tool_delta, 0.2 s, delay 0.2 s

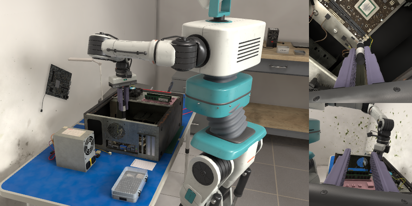R 122 386 1602, -49 -1 -87, -87 0 49, 42. L -146 585 1379, 0 100 1, -83 0 -56, 17. Base. Camera 739, 0 38 93, 100 -1 0

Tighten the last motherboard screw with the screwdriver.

R500500500 L499500501500501510483 B500500500
